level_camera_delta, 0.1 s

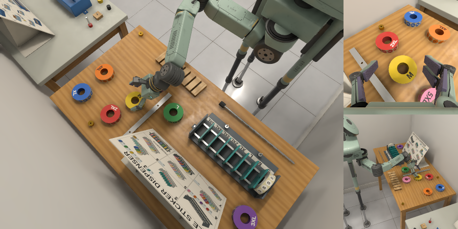R -191 824 381, -70 71 -1, -2 -1 100, 106. Base. Camera 904, -3 94 34, 100 3 0

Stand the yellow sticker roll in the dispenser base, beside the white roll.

R496510502500500501500 B500500500
